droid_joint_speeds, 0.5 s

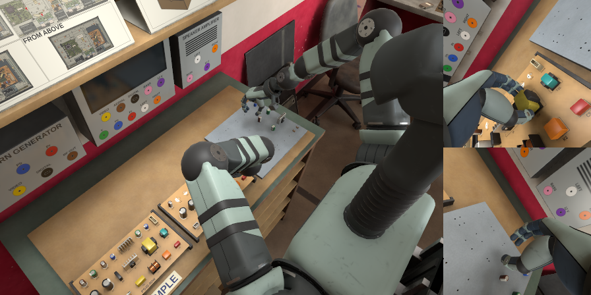R joints 145 32 -10 110 -5 0 -42, 514 -341 137, -1 1 -100, 98 18 -1, 28, tips 13 20 104, 20 61 105, 5 60 105, -8 34 55. L joints 106 -20 61 92 70 22 23, 447 -101 60, 3 1 -100, -100 1 -3, 32, tips 12 -17 104, 20 -62 105, 5 -62 106, -9 -36 47. Torso joints 707. Base. Camera 93 338 904, 40 -49 -78, -75 -66 3

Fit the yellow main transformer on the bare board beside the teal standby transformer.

[-0.54, 0.35, -0.06, -0.73, -0.52, -0.60, -0.71, 0.63, 0.001, -0.001, -0.001, 0.000, 0.000, 0.000, 0.000, -0.001, 0.001, 0.000, 0.000, -0.001, 0.01, 0.01, 0.01, 0.03, 0.01, 0.00, 0.01, 0.45, 0.000, 0.014, 0.000, 0.000, -0.012, 0.000, 0.000, -0.012, 0.000, 0.000, 0.004, 0.010, 0.000, 0.000, 0.000, 0.000]
